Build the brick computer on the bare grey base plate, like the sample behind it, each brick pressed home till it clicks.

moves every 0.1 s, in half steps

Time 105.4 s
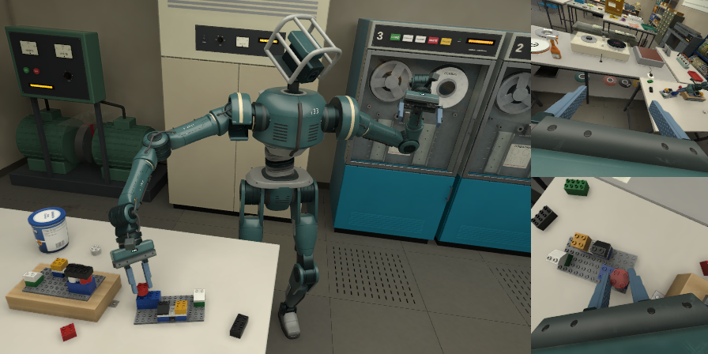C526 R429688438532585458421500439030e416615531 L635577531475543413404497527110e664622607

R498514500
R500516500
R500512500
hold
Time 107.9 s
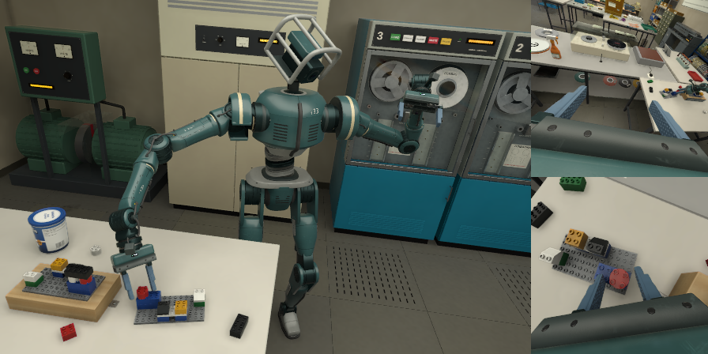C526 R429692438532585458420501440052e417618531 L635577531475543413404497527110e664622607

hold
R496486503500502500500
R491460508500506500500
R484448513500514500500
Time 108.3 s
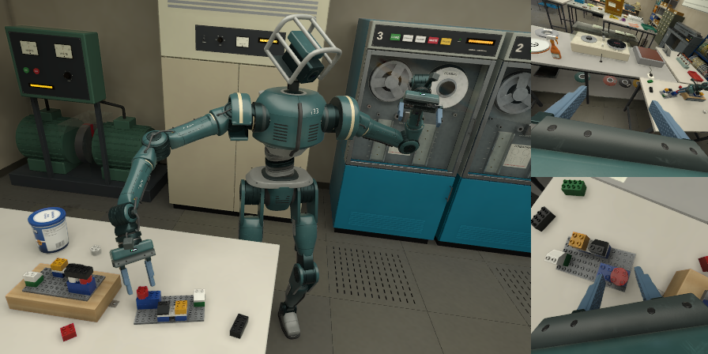C526 R427687439531585457418500442052e415615532 L635577531475543413404497527110e664622607

R480456516500526500500
R477468518498536498500
R474476523498538498500
R470480526498538498500
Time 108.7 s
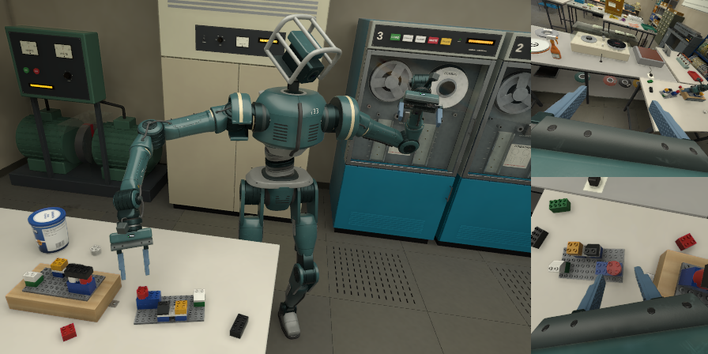C526 R422680443519584449406500465052e409608541 L635577531475543413404497527110e664622607

R468482526498538498500
R468486528498538498500
R466488528498538500500
R467490530500538500500
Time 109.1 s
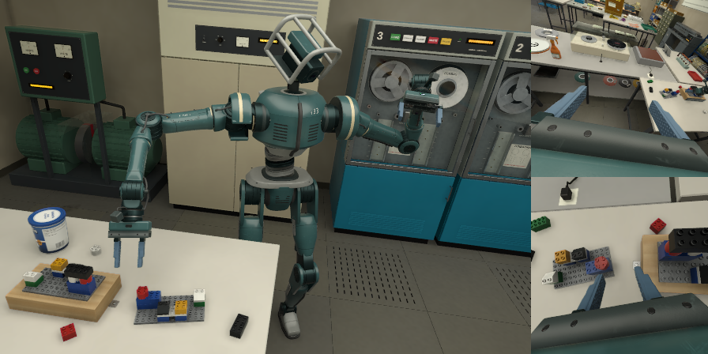C526 R415677449504583444400500492052e405604548 L635577531475543413404497527110e664622607

R467492530500538498500
R465496531498538498500
R465496533498540500500
R465496533498540500500
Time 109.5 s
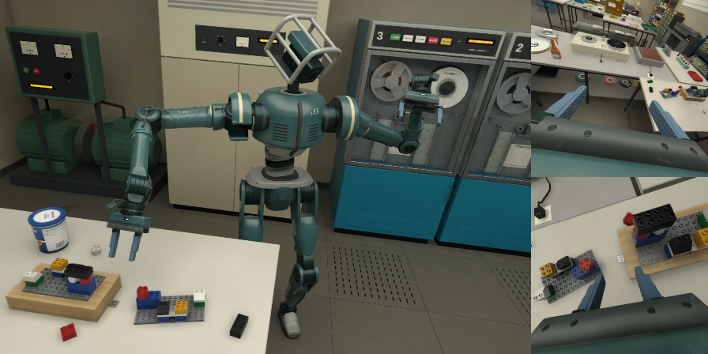C526 R407676456488582445402500521052e403600554 L635577531475543413404497527110e664622607

R465496533498538500500
R465498533498538500500
R466500535498540500500
R467502534498538500500
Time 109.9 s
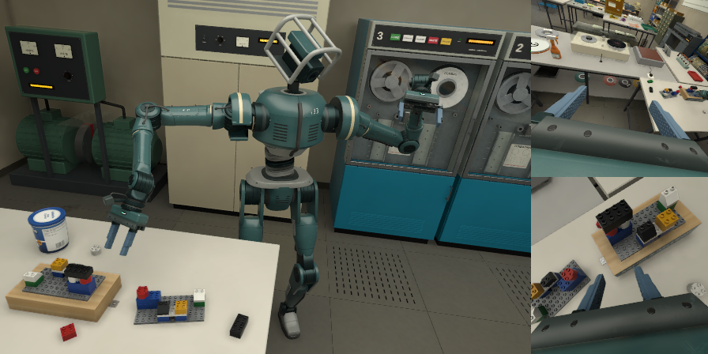C526 R401675462475582448410500544052e402598558 L635577531475543413404497527110e664622607

R466502535500538500500
R466502535500538500500
R466504535498538500500
R467506534498538502500
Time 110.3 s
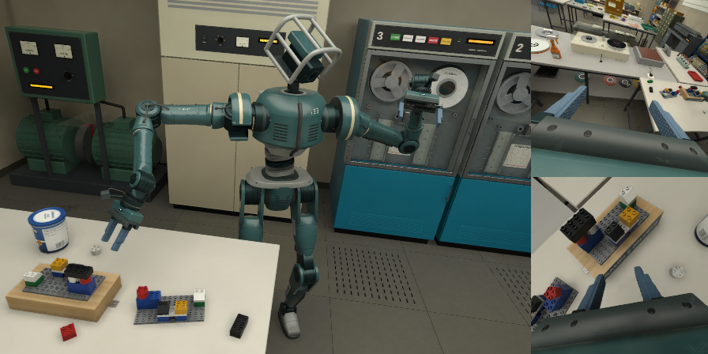C526 R392676470459581458428500570052e402597559 L635577531475543413404497527110e664622607

R467508534498538502500
R469508534498538502500
R468510536500538502500
R470512536500538500500
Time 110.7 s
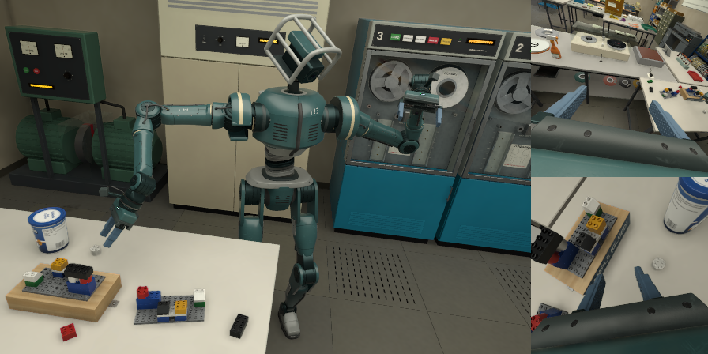C526 R386678478448580471451500587052e402597559 L635577531475543413404497527110e664622607

R470514536500538500500
R469516534500538502500
R471518534500538502500
R472520535498538502500
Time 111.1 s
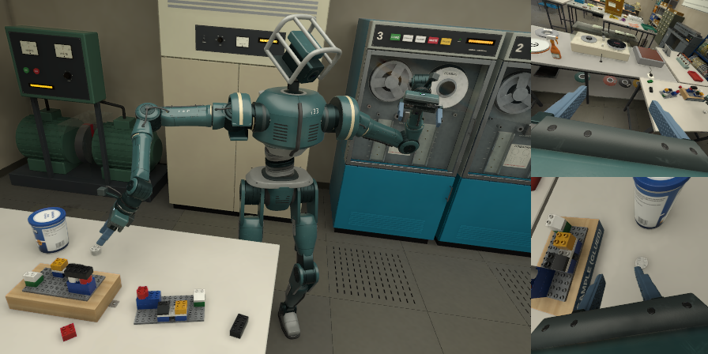C526 R379681485441579486477500597052e403599557 L635577531475543413404497527110e664622607

R474522535498538502500
R475524533500538502500
R477526529500538502500
R480530526500534502500
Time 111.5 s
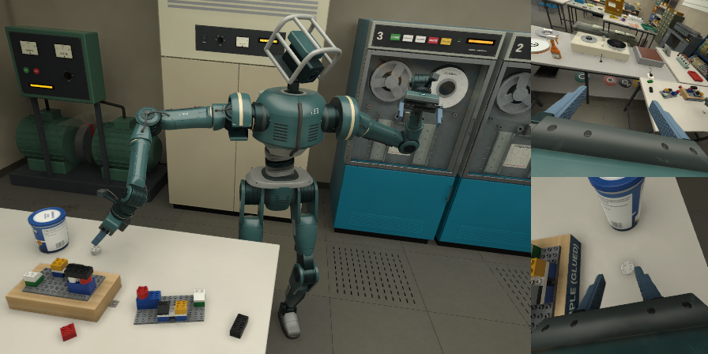C526 R375686491438579501502500600052e403602554 L635577531475543413404497527110e664622607

R486536523500530502500
R490530514500520502500
R497516507
R498502502500502500500
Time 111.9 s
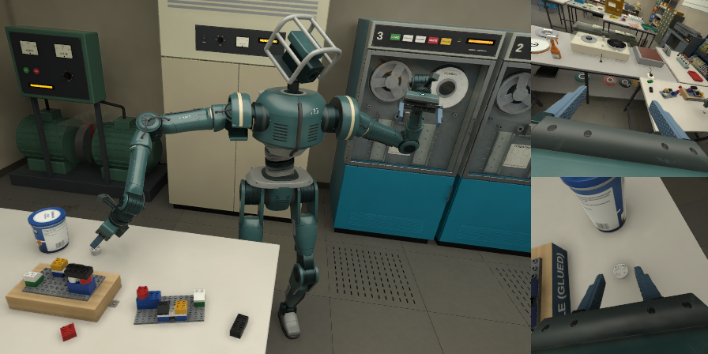C526 R372692494438578511517500599052e405605550 L635577531475543413404497527110e664622607

R500500500
hold
hold
hold
R486528500500502500500
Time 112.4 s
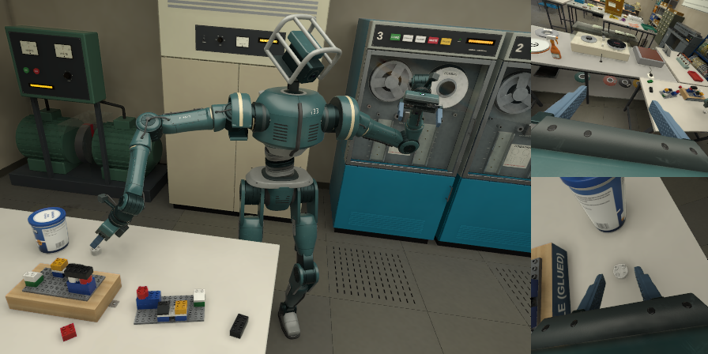C526 R372692494438578511517500598052e405605550 L635577531475543413404497527110e664622607

R472554503500504500500
R472554503e512524476
R480536503500502500500e509516482
R492516501e506504487
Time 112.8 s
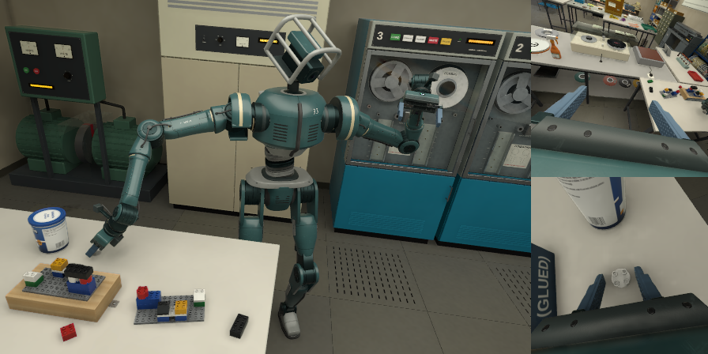C526 R367702495438578513520500598052e407610546 L635577531475543413404497527110e664622607

Re501502496
hold
hold
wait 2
R500500500500500500460
